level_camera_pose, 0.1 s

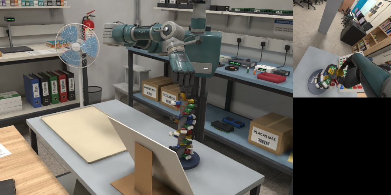R 144 325 1002, 0 100 0, 30 0 -95, 12, tips 14 28 124, 15 66 125, 7 44 69, -10 42 62, -22 41 56. Base. Camera 1457, 1 33 94, 100 -2 0
R536581501500600500530500405012t500500500i500500500m500500500r500500500l500500500 B500500500

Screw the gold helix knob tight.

R536581501500600500530500405017t501496499i500505500m500500499r500500499
